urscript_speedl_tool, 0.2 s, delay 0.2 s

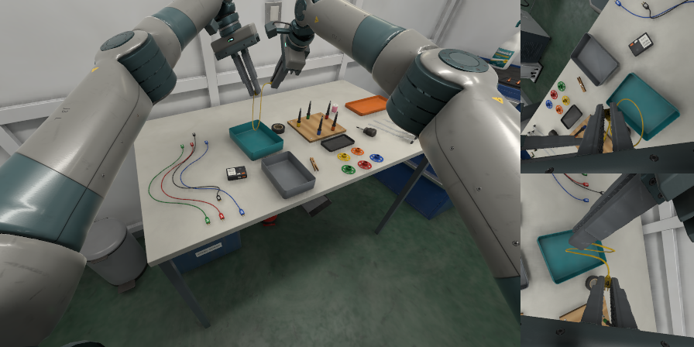R 50 273 742, -28 82 50, -5 -53 84, 11. L -18 277 681, 37 92 -12, -90 39 18, 11. Camera 531, 0 68 73, 100 0 0

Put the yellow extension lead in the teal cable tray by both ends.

speedl(in_tool([-0.022, -0.078, 0.138, 0.00, 0.00, 0.00]), a=5) # right
rq_move(255) # right
speedl(in_tool([-0.009, 0.059, 0.153, 0.00, 0.00, 0.00]), a=5) # left
rq_move(254) # left
